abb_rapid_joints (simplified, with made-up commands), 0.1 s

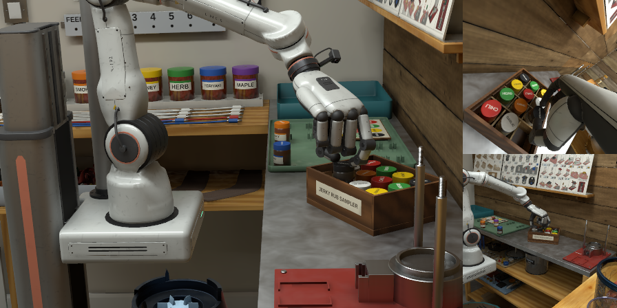R joints 14 -13 124 -51 48 50, 512 -194 95, 4 -5 -100, 60 -80 6, 19, tips 24 39 156, 25 94 157, 9 64 90, -14 61 80, -31 60 73. Torso joints 368. Base. Camera 410 -1591 509, -8 96 -26, 100 7 -4
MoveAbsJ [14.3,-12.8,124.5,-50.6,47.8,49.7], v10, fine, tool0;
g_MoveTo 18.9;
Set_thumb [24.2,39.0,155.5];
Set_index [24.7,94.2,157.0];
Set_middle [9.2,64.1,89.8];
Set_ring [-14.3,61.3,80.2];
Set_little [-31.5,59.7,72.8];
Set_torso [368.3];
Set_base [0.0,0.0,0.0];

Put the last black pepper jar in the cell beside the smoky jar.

MoveAbsJ [14.2,-12.0,126.7,-52.8,45.0,54.3], v150, fine, tool0;
g_MoveTo 3.6;
Set_thumb [27.2,60.9,146.5];
Set_index [28.2,73.2,147.0];
Set_middle [9.2,64.1,88.8];
Set_ring [-14.3,61.3,79.2];
Set_little [-30.5,59.7,71.9];
Set_base [-0.1,0.0,0.0];
